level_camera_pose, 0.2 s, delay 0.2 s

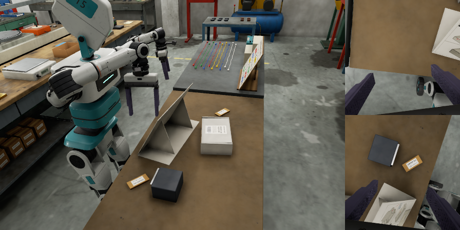R -151 559 898, -2 98 -18, -99 0 12, 100. L -67 653 1516, 14 99 0, -4 0 -100, 116. Base. Camera 1700, -3 54 84, 100 5 0
R462640474498598482401500512100 L483663629514599500496500400116 B500500500

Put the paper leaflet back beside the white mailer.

done
